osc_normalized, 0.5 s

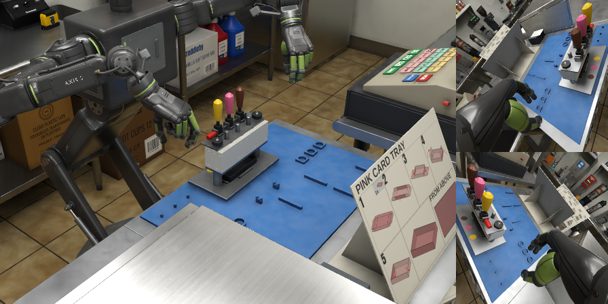R 421 -226 231, 0 1 -100, 87 49 0, 45, tips 15 17 124, 23 77 125, 6 77 125, -10 40 66, -21 39 59. L 432 260 221, 0 0 -100, -82 58 0, 37, tips 15 -21 124, 24 -73 126, 6 -73 125, -10 -40 66, -22 -39 59. Base. Camera 1179 -1021 908, -51 67 -55, 79 61 0

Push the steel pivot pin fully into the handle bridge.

[0.051, -0.133, -0.061, -0.003, -0.008, 0.130, 0.06, 0.000, 0.000, 0.000, 0.000, 0.000, 0.000, 0.000, 0.000, 0.000, 0.000, 0.000, 0.000, 0.000, 0.000, 0.000, 0.002, -0.002, 0.000, 0.000, 0.000, 0.000, 0.24, 0.000, 0.000, 0.000, 0.000, 0.000, 0.000, 0.000, 0.000, 0.000, 0.000, 0.000, 0.000, 0.000, 0.000, 0.000, 0.000, 0.000, 0.000]
